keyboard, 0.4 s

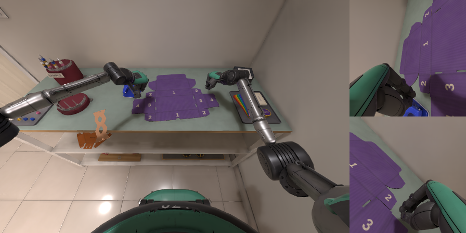R 201 442 560, -7 97 23, -31 -24 92, 0, tips 15 41 124, 23 50 126, 6 50 125, -10 41 61, -22 40 55. L -185 419 515, -25 91 34, -70 6 -71, 0, tips 12 -42 121, 22 -47 125, 4 -50 126, -12 -51 122, -27 -53 109. Base. Head 0 46. Camera 1302, 0 79 61, 100 0 0

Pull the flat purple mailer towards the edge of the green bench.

R> a2 f45 w46 L> a19 f61 w44 i2 e11 j11
